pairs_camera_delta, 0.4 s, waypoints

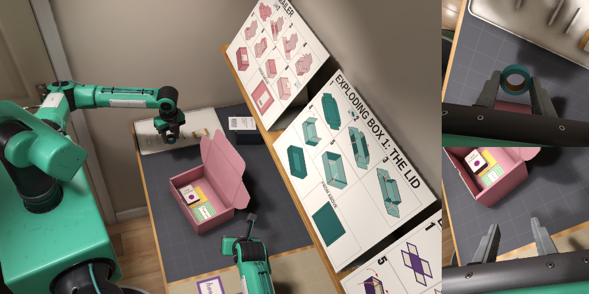R 40 294 1294, -18 2 98, 98 7 18, 45. L -196 -36 1608, -4 65 76, 85 -37 36, 41. Base. Camera 1335, 4 -65 -76

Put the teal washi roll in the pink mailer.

R: position x=+0 y=+0 z=+0 | L: position x=+68 y=+119 z=-98 rotation rx=+0.0 ry=+0.3 rz=+0.4 grip=-3 | base forward=+0 left=+0 turn_left=+0.0
